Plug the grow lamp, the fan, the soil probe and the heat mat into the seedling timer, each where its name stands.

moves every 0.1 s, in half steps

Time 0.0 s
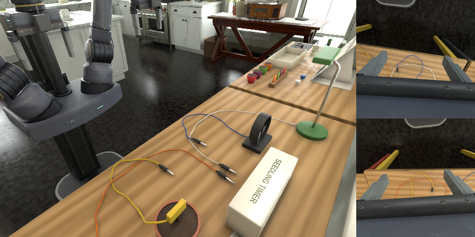C535 R409551389500600500560500580110e331496393 L470548463500600500560500580110e419497522

R498498501 L498498501
B504498500
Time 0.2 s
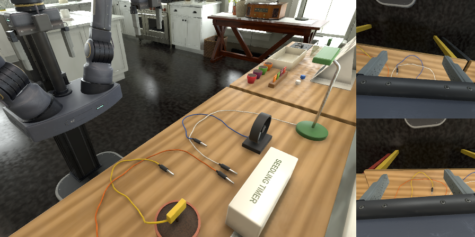C535 R409550389500600500560500580110e331496393 L470548463499600500560500580110e419497522

B514493500
B528485500
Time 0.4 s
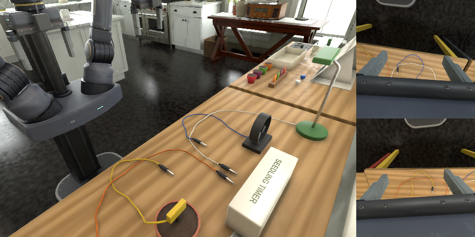C535 R411550387500600500560500580110e333496391 L471547460500600500560501580110e420497520

B540478500
B549473500
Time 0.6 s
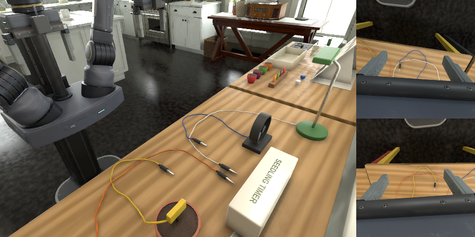C535 R414550380500600500560500580110e336496383 L474547454500600500560501580110e424496512

B553472500
B551473500
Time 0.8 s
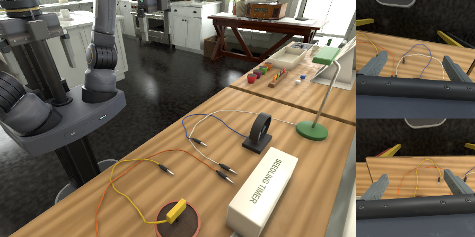C535 R421551365500600500560500580110e341496372 L481548438499600500560500580110e429497501

B547475500
B537480500
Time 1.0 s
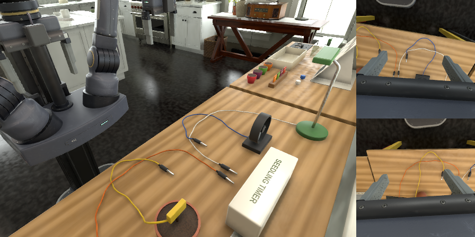C535 R425551355499600500560500580110e346496362 L486548429499600500560500580110e434496490

R494498506 L494498506 B526486500
B511494500
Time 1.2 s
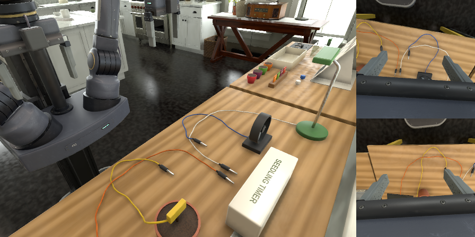C535 R427551350499600501560500580110e349496356 L488548423499600500560500580110e437497484

hold
hold
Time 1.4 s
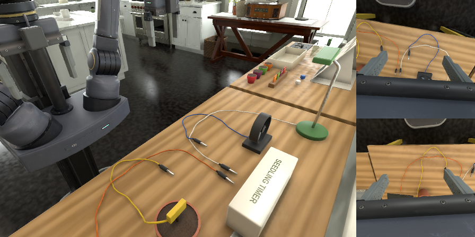C535 R427551351500600500560500580110e349496355 L487548424499600500560500580110e437497484

hold
hold
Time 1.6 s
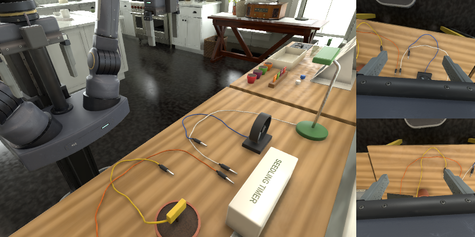C535 R427550351500600500560500580110e349496355 L487548425499600500560500580110e437497484

hold
hold
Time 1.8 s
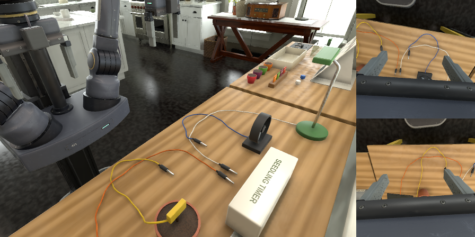C535 R427551351499600500560500580110e349496355 L488548424499600500560500580110e437497484

hold
L506512491499500498496
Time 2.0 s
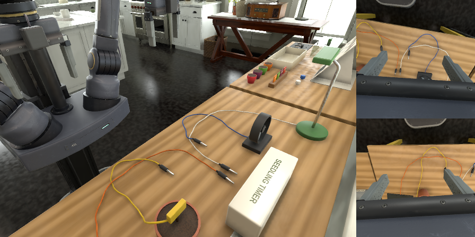C535 R427551351500600500560500580110e349496355 L488548424500600500560500580110e437497484

L518528476498500497487
L529548460496502493500
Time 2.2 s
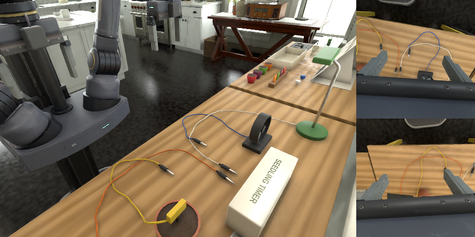C535 R427551351500600500560500580110e349496355 L489550422500600499560500580110e438496482

L539560449493502493478
L543568441492502491500
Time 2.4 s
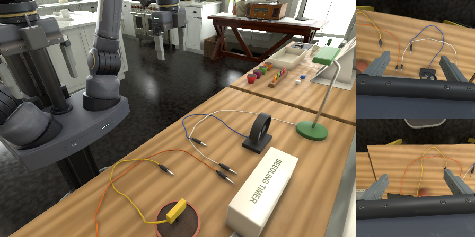C535 R427551351500600500560500580110e349496355 L493557417503600497561501579099e441496479

L546572439494502490479
L547576436494504490500
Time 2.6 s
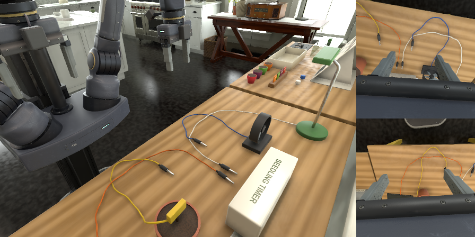C535 R427551351500600500560500580110e349496355 L500566409507600495561500579078e446497474

L547574436492502491491
L547572436491502489500
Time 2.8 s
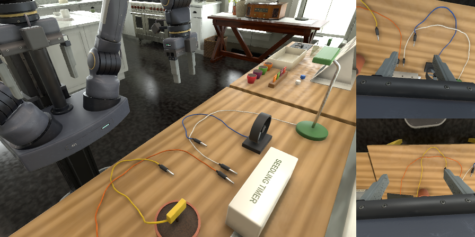C535 R427551351500600500560500580110e349496355 L505574402509599492562501578069e451498469

L547572436491502489490
L547572436491502489500
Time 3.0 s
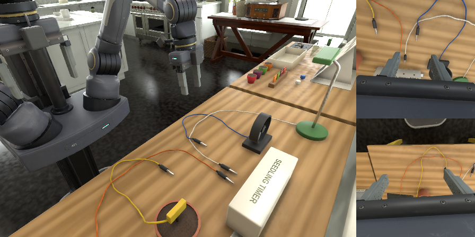C535 R427551351500600500560500580110e349496355 L510582396513599489563501578059e455500463

L549574435491502489491
L549574435492502488500
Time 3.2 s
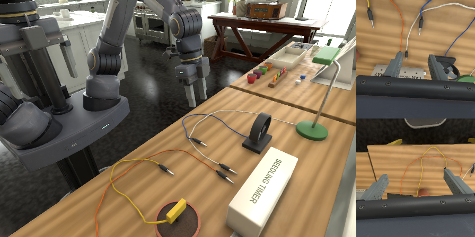C535 R427551351500600500560500580110e349496355 L515590389516598486563501578050e460503458

L549574435492502488490
L547572436491504489500
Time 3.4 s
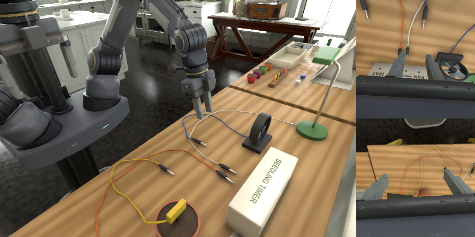C535 R427551351500600500560500580110e349496355 L519595384519597485564500577040e465506451

L549572435491504489491
L547572436492502491500
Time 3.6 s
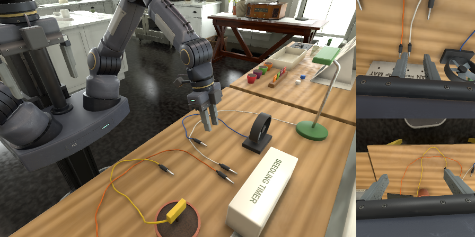C535 R427551351500600500560500580110e349496355 L524603378522596481565500576031e470511445

L545574437492502491500
L541576445
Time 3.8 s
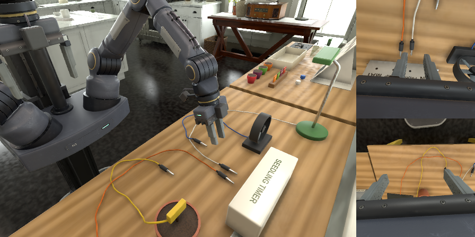C535 R427551351500600500560500580110e349496355 L529613370525595478565500576031e474517439

L532572458497500495500
L524560470
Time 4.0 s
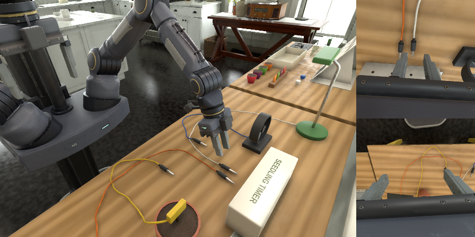C535 R427551351500600500560500580110e349496355 L532619366525594478565500576031e478523433

L514540481
L506520491
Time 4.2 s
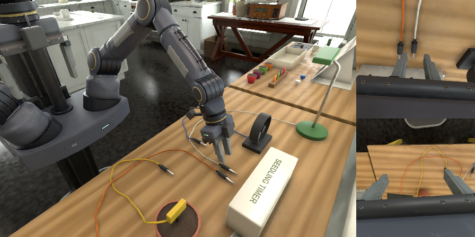C535 R427551351500600500560500580110e349496355 L534624364526594478565500576031e479526430

hold
hold
hold
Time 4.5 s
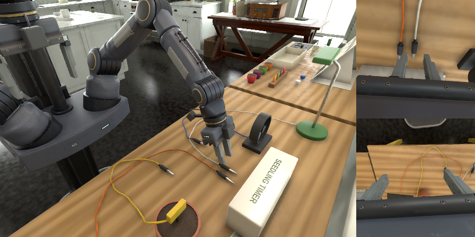C535 R427551351500600500560500580110e349496355 L534625364526594478565500576031e480527430

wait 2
L498496501
hold
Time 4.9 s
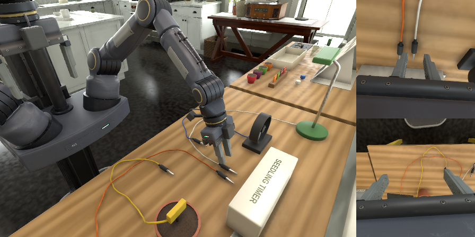C535 R427551351500600500560500580110e349496355 L534625364526594478565500576031e479527430

hold
hold
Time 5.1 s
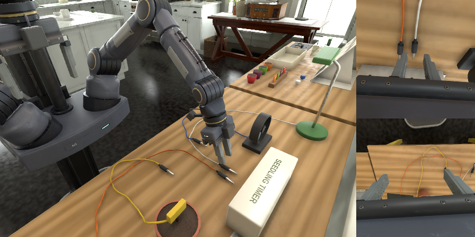C535 R427551351500600500560500580110e349496355 L534625364526594478565500576031e479527430

L499512498500500500494
L501526494500500500492
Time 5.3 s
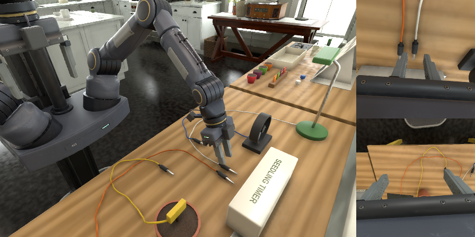C535 R427551351500600500560500580110e349496355 L534626363526594478565500576031e480527429

L501534494
L500532496
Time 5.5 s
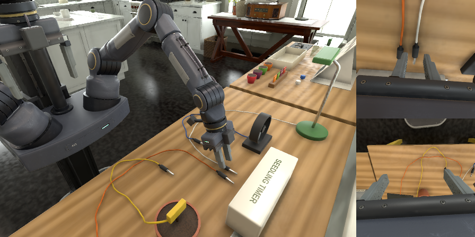C535 R427551351500600500560500580110e349496355 L534630362526594478565500576024e481529428

L499528498
L499524498
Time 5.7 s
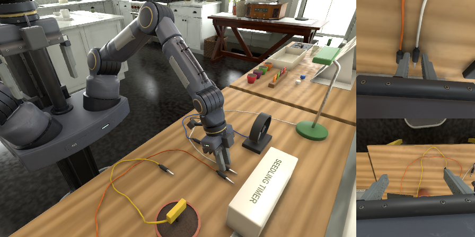C535 R427551351500600500560500580110e349496355 L534632362526594478565500576023e481531427

L500514500
L498504501
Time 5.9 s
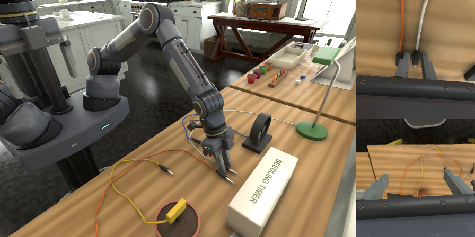C535 R427551351500600500560500580110e349496355 L535634362526594478565500576023e482532426

hold
L497500502500502500477
hold
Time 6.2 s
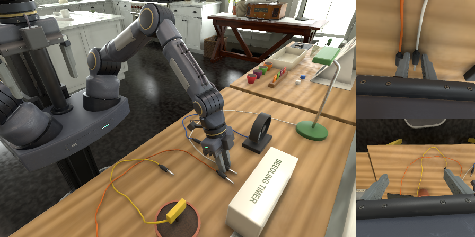C535 R427551351500600500560500580110e349496355 L535634362526594478565500576023e482532426

L498500501500500500500
hold
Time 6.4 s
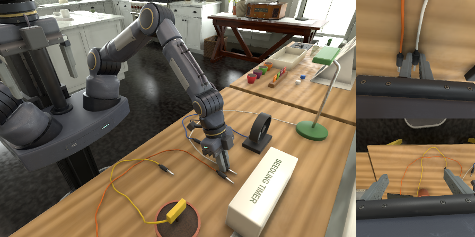C535 R427551351500600500560500580110e349496355 L534634362526594477566500575013e482532426

hold
hold
L500484500
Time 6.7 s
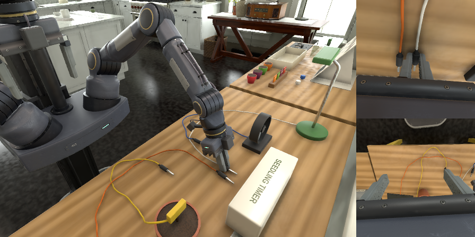C535 R427551351500600500560500580110e349496355 L534634362526594477565500576013e482532426

L498470494
L490458473
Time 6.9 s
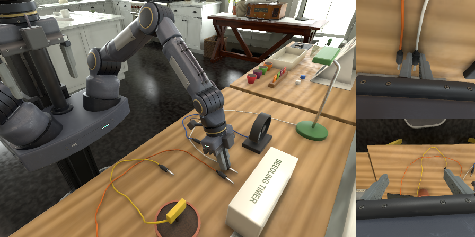C535 R427551351500600500560500580110e349496355 L535632362526594478565500576013e481531427

L480462454
L474472441
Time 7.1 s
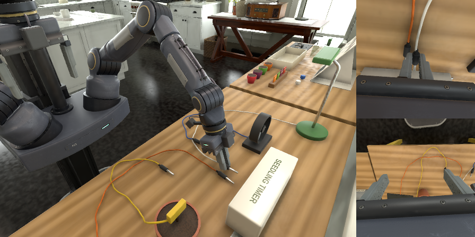C535 R427551351500600500560500580110e349496355 L533628357526594477565500576013e479530425

L476482437
L489492450500502500500
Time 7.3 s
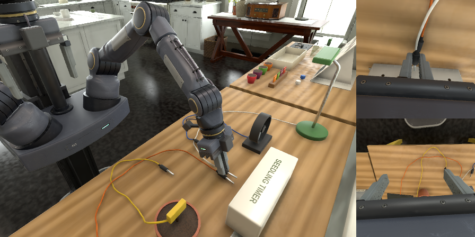C535 R427551351500600500560500580110e349496355 L530626351526594478565500576013e477531421

L501498464
L505500482
